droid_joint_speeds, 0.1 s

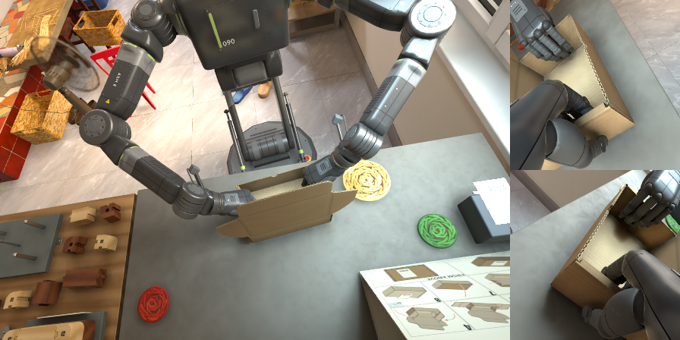R joints 72 40 -87 81 110 -57 -67, 480 -134 22, 0 0 -100, -8 100 0, 5, tips 15 37 124, 21 57 125, 5 58 125, -13 56 122, -28 55 109. L joints 84 39 -106 89 114 -41 -55, 465 102 30, 0 0 -100, -3 100 0, 5, tips 16 -37 123, 20 -57 125, 5 -59 124, -12 -60 121, -27 -61 109. Torso joints 272. Base. Camera 798 -28 802, -49 -5 -87, 21 96 -17

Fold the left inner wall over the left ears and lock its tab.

[-0.05, -0.03, 0.00, -0.07, 0.00, 0.02, -0.05, 1.00, -0.004, -0.040, 0.019, 0.002, 0.030, 0.010, 0.000, 0.000, 0.000, 0.000, 0.000, 0.000, 0.000, 0.000, 0.000, -0.05, -0.02, 0.01, -0.06, 0.01, 0.01, -0.05, 1.00, -0.006, 0.032, 0.014, 0.004, -0.011, 0.007, 0.000, -0.019, 0.010, 0.000, 0.000, 0.000, 0.000, 0.000, 0.000, 0.000, 0.000, 0.000, 0.00]
